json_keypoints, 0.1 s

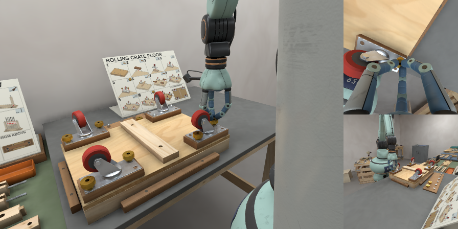R 301 -143 109, 0 -1 -100, -5 -100 1, 7, tips 0 -14 147, 10 4 146, -6 9 145. Base. Camera -81 286 352, 76 -53 -39, -59 -81 -5
{"arm": {"points": [301.0, -142.2, 228.5, 301.7, -129.6, 108.4, 300.5, -156.5, 108.6], "thumb": [0.0, -13.6, 146.6], "index": [9.8, 3.6, 145.6], "middle": [-5.7, 8.7, 145.4]}, "base": [0.0, 0.0, 0.000]}

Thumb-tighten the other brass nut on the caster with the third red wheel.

{"arm": {"points": [300.3, -142.1, 223.6, 305.8, -127.4, 103.4, 294.6, -158.5, 103.7], "thumb": [0.0, -12.1, 145.9], "index": [11.0, 12.3, 148.6], "middle": [-14.7, 4.7, 148.4]}, "base": [-0.1, -0.1, 0.000]}
